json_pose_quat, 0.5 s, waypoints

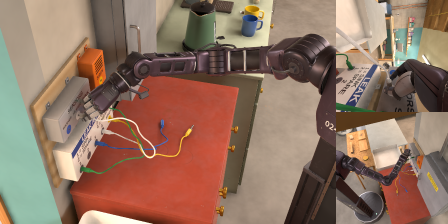R 485 -548 270, 52 -52 -68, 80 57 18, 9, tips 13 25 104, 13 54 105, 6 38 54, -8 36 48, -18 35 43. Base. Camera 839 212 991, -49 -57 -66, -76 65 0
{"arm": {"position": [0.485, -0.548, 0.270], "rotation": [0.387, 0.451, 0.797, -0.107], "gripper": 0.009, "thumb": [0.013, 0.025, 0.104], "index": [0.013, 0.054, 0.105], "middle": [0.006, 0.038, 0.054], "ring": [-0.008, 0.036, 0.048], "little": [-0.018, 0.035, 0.043]}, "base": [0.000, 0.000, 0.000]}

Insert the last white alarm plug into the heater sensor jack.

{"arm": {"position": [0.475, -0.532, 0.270], "rotation": [0.429, 0.450, 0.772, -0.136], "gripper": 0.011, "thumb": [0.012, 0.023, 0.104], "index": [0.012, 0.056, 0.105], "middle": [0.006, 0.036, 0.060], "ring": [-0.008, 0.035, 0.053], "little": [-0.018, 0.033, 0.047]}}
